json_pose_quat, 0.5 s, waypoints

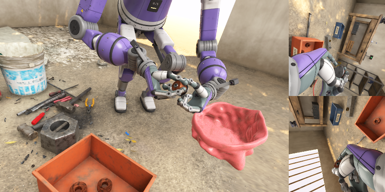R 539 -27 458, 66 68 32, 67 -34 -66, 1, tips 17 35 123, 17 56 123, 6 46 60, -11 43 56. L 526 -11 437, 4 -86 51, -67 35 65, 31, tips 15 -15 124, 15 -79 125, 6 -44 74, -10 -41 66. Camera 881 -257 652, -80 29 -52, 24 96 16
{"right": {"position": [0.539, -0.027, 0.458], "rotation": [0.574, -0.584, -0.010, -0.574], "gripper": 0.001, "thumb": [0.017, 0.035, 0.123], "index": [0.017, 0.056, 0.123], "middle": [0.006, 0.046, 0.060], "ring": [-0.011, 0.043, 0.056]}, "left": {"position": [0.526, -0.011, 0.437], "rotation": [0.805, 0.470, -0.162, 0.323], "gripper": 0.031, "thumb": [0.015, -0.015, 0.124], "index": [0.015, -0.079, 0.125], "middle": [0.006, -0.044, 0.074], "ring": [-0.010, -0.041, 0.066]}}

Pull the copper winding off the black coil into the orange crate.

{"right": {"position": [0.538, -0.027, 0.459], "gripper": 0.000, "thumb": [0.019, 0.066, 0.108], "index": [0.021, 0.029, 0.109], "middle": [0.006, 0.045, 0.063]}, "left": {"position": [0.527, -0.020, 0.441], "gripper": 0.028, "thumb": [0.015, -0.017, 0.124], "index": [0.015, -0.077, 0.125], "middle": [0.006, -0.044, 0.075], "ring": [-0.010, -0.040, 0.066]}}
